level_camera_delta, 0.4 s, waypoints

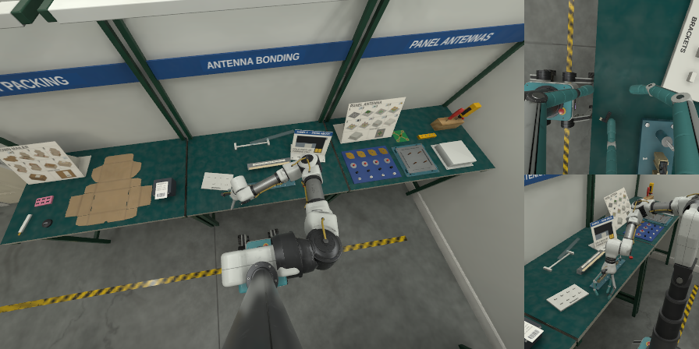R -182 1136 316, -21 98 -5, 29 11 95, 70, tips 0 -41 199, 35 21 199, -36 21 200. Base. Camera 1160, 0 91 41, 100 0 0

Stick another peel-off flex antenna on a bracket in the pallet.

R500501512501532500501t500500500i500500500m500501500 B500500500
